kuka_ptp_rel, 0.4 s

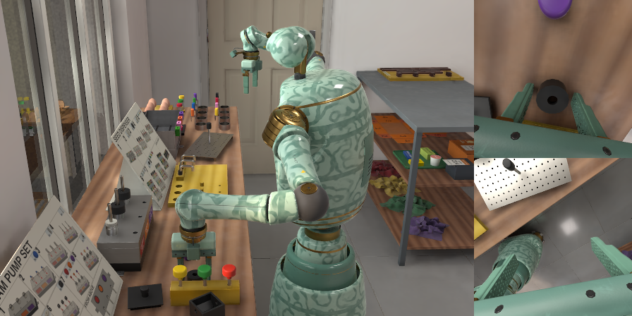R joints 133 80 -96 110 161 -145 89, 404 -428 253, 0 0 -100, 0 -100 0, 110. L joints 125 124 -120 114 -139 104 -107, 238 570 0, 0 0 -100, -93 -37 0, 57. Torso joints 251. Base. Camera -251 1640 807, 30 -88 -37, -95 -33 0

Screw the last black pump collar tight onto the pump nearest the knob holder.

L: PTP_REL {A1 0.07, A2 -0.12, A3 -0.15, A4 -0.14, A5 0.01, A6 0.00, A7 0.03}
L: GRIP(31.4)
